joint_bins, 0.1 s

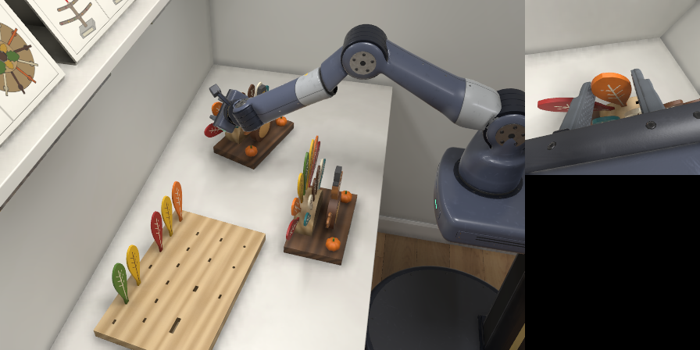R joints -1 73 50 -84 42 -118, 797 -137 170, 59 -65 -47, -27 -71 65, 47. Torso joints 577. Base. Camera 379 1088 1096, 17 -72 -68, -97 -23 0

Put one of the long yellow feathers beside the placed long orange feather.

126 126 128 131 130 125 134 128 128 128 128
